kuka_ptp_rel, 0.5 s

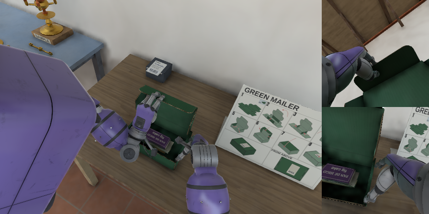R joints 77 33 -38 100 47 -79 47, 588 -101 83, -10 35 -93, 100 2 -9, 96, tips 16 -13 122, 23 99 126, 6 106 125, -10 40 66. L joints 117 21 -123 102 -48 -115 112, 605 60 259, 98 17 8, 8 1 -100, 0, tips 15 -38 123, 23 -52 124, 4 -52 124, -10 -40 60. Torso joints 353. Base. Camera 210 -216 788, 53 36 -77, 62 -78 6

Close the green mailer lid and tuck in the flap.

R: PTP_REL {A1 -0.06, A2 -0.07, A3 -0.08, A4 -0.14, A5 -0.08, A6 0.10, A7 -0.03}
R: GRIP(85.4)
R: SET_thumb({thumb_x 1.1, thumb_y -0.6, thumb_z -0.2})
L: PTP_REL {A1 -1.39, A2 -0.02, A3 0.79, A4 -1.17, A5 -1.73, A6 0.00, A7 -0.29}
L: SET_ring({ring_x 0.0, ring_y -1.3, ring_z -2.4})
SET_torso({t1 0.8})
